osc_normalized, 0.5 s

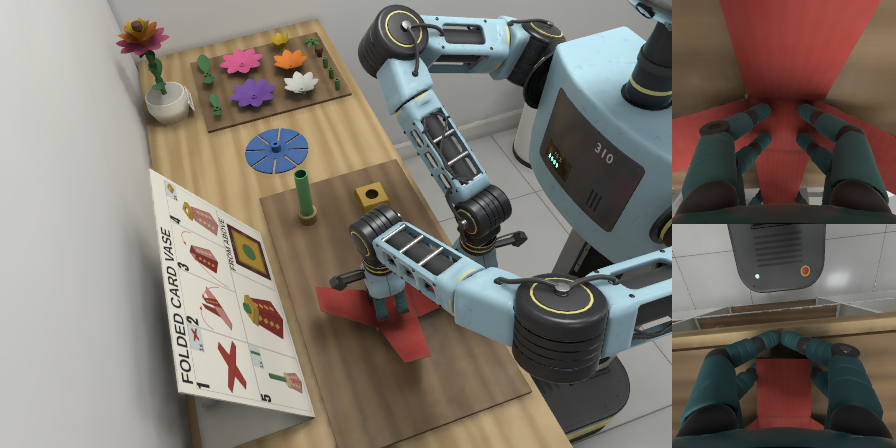R 271 1 25, -5 1 -100, 9 100 0, 0, tips 18 -11 125, 19 5 123, -19 24 130, -19 -25 130. L 439 -15 35, -7 0 -100, -5 -100 0, 27, tips 19 22 131, 19 -22 131, -19 -22 131, -19 22 131. Base. Camera 622 430 882, -14 -60 -78, -95 31 -7

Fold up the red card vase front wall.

[0.014, 0.000, 0.159, -0.004, -0.043, 0.000, 0.46, 0.000, -0.147, 0.061, 0.000, 0.219, 0.105, 0.000, 0.211, 0.107, 0.000, -0.213, 0.107, 0.000, 0.000, 0.000, 0.000, 0.000, 0.000, 0.49, 0.000, 0.000, 0.000, 0.000, -0.006, 0.001, 0.000, 0.000, 0.000, 0.000, 0.000, 0.000, 0.000, 0.000, 0.000]
